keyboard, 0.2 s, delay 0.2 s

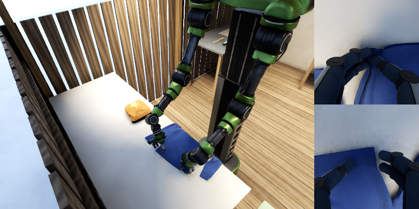R -47 1104 791, -5 100 -2, -64 -2 77, 40, tips 0 -29 145, 12 28 147, -12 28 147. L 127 1117 627, -2 100 -4, -66 1 75, 0, tips 0 13 144, 12 -1 147, -12 -2 145. Base. Camera 1134, -4 66 75, 100 5 0

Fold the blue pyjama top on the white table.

R> f1 x1
